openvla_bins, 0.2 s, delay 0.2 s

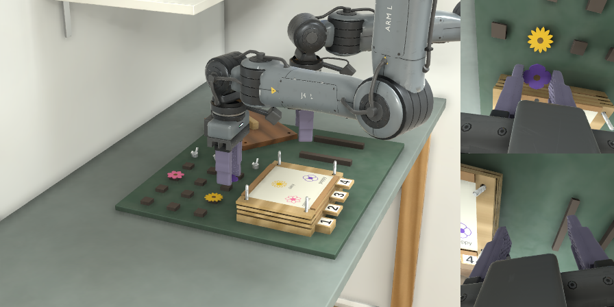R 157 -54 1639, 1 91 41, 1 -41 91, 74. L -3 40 1509, 0 91 41, 40 -38 84, 35. Base. Camera 737, -1 -91 -41

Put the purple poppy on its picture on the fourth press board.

112 117 160 128 109 120 202 166 117 130 130 137 132 88 128 128 128
